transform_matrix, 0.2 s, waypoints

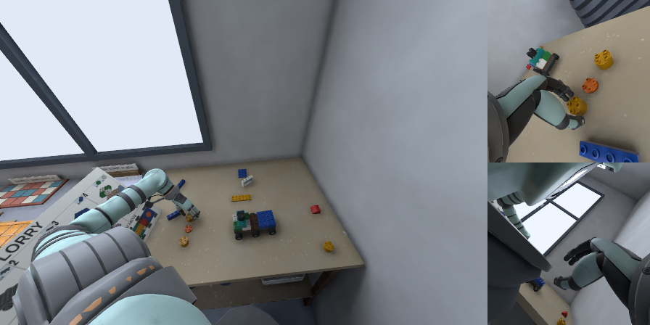R 197 -101 157, 29 82 -50, 17 47 87, 35, tips 13 16 104, 18 63 106, 4 64 105. L 239 517 23, 0 0 -100, -38 92 0, 42, tips 13 -12 104, 20 -66 106, 5 -66 105. Base. Head 40 35. Camera 102 58 622, 58 53 -63, 64 -77 -5
right matrix: -0.943 0.168 0.289 0.197 0.334 0.473 0.815 -0.101 0.000 0.865 -0.502 0.157; gripper: 0.035; thumb: 0.013 0.016 0.104; index: 0.018 0.063 0.106; middle: 0.004 0.064 0.105
left matrix: -0.923 -0.384 -0.002 0.239 -0.384 0.923 0.002 0.517 0.001 0.002 -1.000 0.023; gripper: 0.042; thumb: 0.013 -0.012 0.104; index: 0.020 -0.066 0.106; middle: 0.005 -0.066 0.105
base: 0.000 0.000 0.000
head: 0.698 0.612

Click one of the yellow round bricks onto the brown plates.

right matrix: -0.943 0.168 0.288 0.198 0.334 0.472 0.816 -0.102 0.001 0.865 -0.501 0.156; thumb: 0.013 0.015 0.104
left matrix: -0.918 -0.395 -0.002 0.239 -0.395 0.918 -0.001 0.517 0.002 0.000 -1.000 0.018; thumb: 0.012 -0.011 0.104; index: 0.020 -0.067 0.106
